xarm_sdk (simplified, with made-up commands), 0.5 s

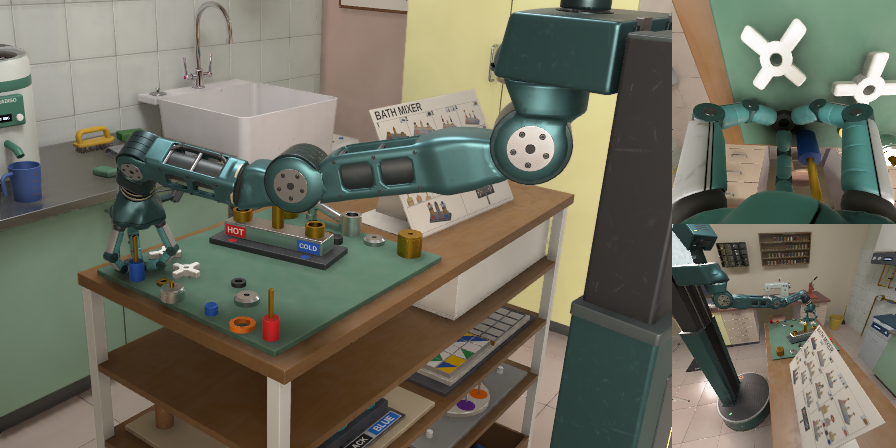R 670 266 12, 3 0 -100, -93 37 -2, 20, tips 0 -18 135, 16 9 136, -16 9 135. Base. Camera -417 900 568, 65 -68 -35, -71 -70 4
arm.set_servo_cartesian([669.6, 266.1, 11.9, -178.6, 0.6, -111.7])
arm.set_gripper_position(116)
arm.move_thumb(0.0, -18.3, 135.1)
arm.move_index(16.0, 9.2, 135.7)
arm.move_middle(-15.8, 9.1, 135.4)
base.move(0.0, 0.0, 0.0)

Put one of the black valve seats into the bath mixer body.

arm.set_servo_cartesian([669.5, 266.1, 34.3, -178.7, 0.6, -111.8])
arm.set_gripper_position(32)
arm.move_thumb(0.0, -9.1, 129.5)
arm.move_index(2.7, 1.6, 126.2)
arm.move_middle(-2.5, 1.5, 125.5)
